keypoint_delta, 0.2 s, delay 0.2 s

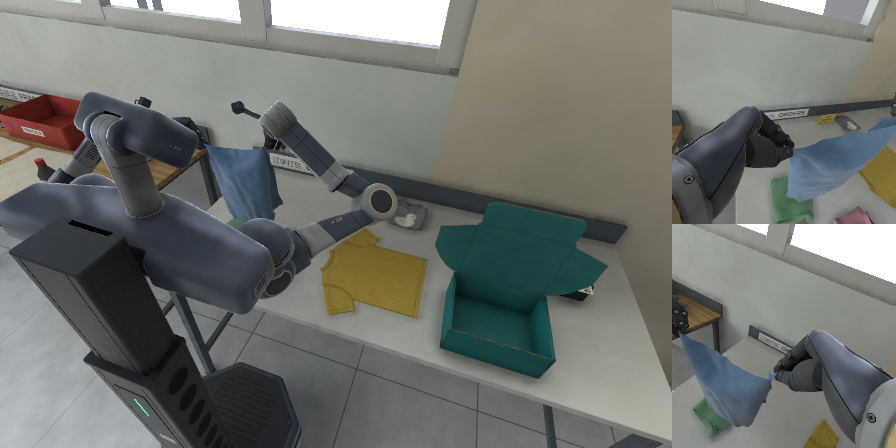R -181 505 922, -32 90 29, 18 -24 95, 0, tips 15 43 125, 22 50 126, 4 48 126, -12 47 121, -28 49 110. L -413 556 1005, 71 69 -15, -32 13 -94, 0, tips 15 -42 125, 22 -51 126, 4 -50 126, -12 -47 122, -28 -49 109. Base. Camera 923, 2 66 75, 100 -4 0

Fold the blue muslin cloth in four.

R500500500501500501501500501t501509497i499494498m500496498r500501500l500501500 L500498500497501496500499505t501488496i499508497m500502499r500499500l500500500 B500500500
